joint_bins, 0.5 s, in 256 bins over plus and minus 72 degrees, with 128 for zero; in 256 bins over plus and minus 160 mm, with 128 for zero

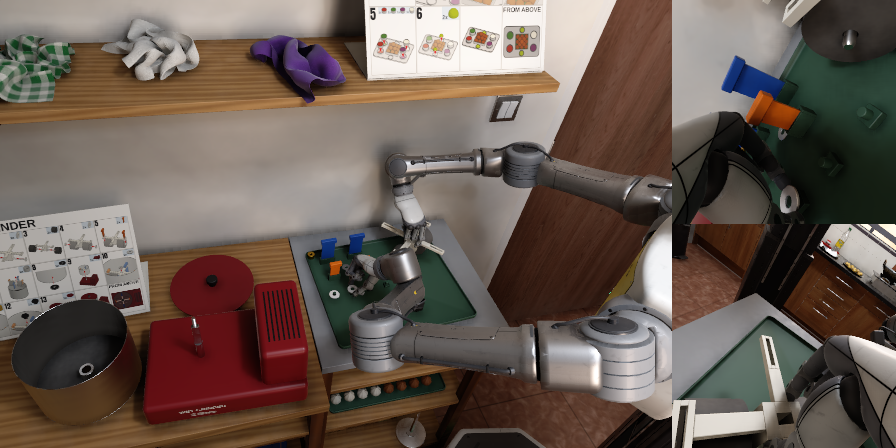R joints 72 26 -73 51 113 -98 -115, 655 -143 910, -4 -5 -100, -90 44 1, 18, tips 15 28 133, 17 77 135, 7 48 68, -11 46 60. L joints 61 35 -94 94 15 -63 64, 681 91 849, 21 37 -90, -87 50 0, 12, tips 15 -31 134, 17 -71 135, 7 -48 70, -11 -45 61. Torso joints 810. Base. Camera 176 842 1915, 46 -58 -67, -74 -67 7

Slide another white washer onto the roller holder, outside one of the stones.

128 128 128 128 128 128 128 9 128 128 128 128 128 128 128 128 128 128 128 128 125 136 144 136 148 137 139 0 128 128 128 128 128 128 128 127 126 128 127 127 128 128 128 128
